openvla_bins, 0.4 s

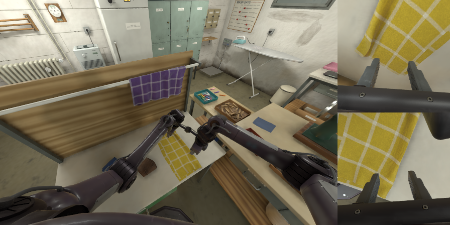R 154 226 695, -12 60 79, 56 -62 56, 50. L 13 142 780, -15 57 81, -55 62 -55, 50. Base. Head 9 45. Camera 1550, 0 -71 -71

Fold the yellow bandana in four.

128 118 154 117 110 91 117 133 142 129 115 116 89 115 128 128 128 128 128
